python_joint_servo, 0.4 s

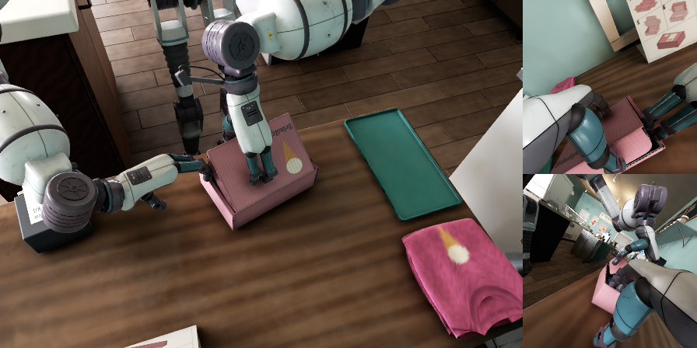R joints 51 51 -53 77 128 -75 -95, 618 -264 65, -5 44 -90, -10 89 45, 99, tips 21 -2 153, 30 118 154, 5 118 155. L joints 77 17 -84 99 38 -92 87, 637 -121 125, -14 -2 -99, -98 -14 14, 91, tips 21 0 153, 30 -112 155, 6 -112 154. Torso joints 550. Base. Camera 1097 -327 835, -48 26 -84, 42 91 4
right.servo_j([0.897, 0.892, -0.920, 1.336, 2.236, -1.308, -1.657])
right.gripper.move(0.099)
right.move_thumb(0.021, -0.002, 0.153)
right.move_index(0.030, 0.118, 0.154)
right.move_middle(0.005, 0.118, 0.155)
left.servo_j([1.341, 0.298, -1.461, 1.733, 0.668, -1.599, 1.524])
left.gripper.move(0.091)
left.move_thumb(0.021, 0.000, 0.153)
left.move_index(0.030, -0.112, 0.155)
left.move_middle(0.006, -0.112, 0.154)
torso.move(0.550)
base.move(0.000, 0.000, 0.000)

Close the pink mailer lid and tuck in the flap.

right.servo_j([0.908, 0.890, -0.933, 1.335, 2.212, -1.304, -1.641])
right.gripper.move(0.084)
right.move_index(0.030, 0.117, 0.154)
right.move_middle(0.006, 0.109, 0.155)
left.servo_j([1.299, 0.300, -1.526, 1.781, 0.450, -1.594, 1.601])
left.gripper.move(0.076)
left.move_thumb(0.022, -0.008, 0.154)
left.move_middle(0.006, -0.112, 0.155)
torso.move(0.549)
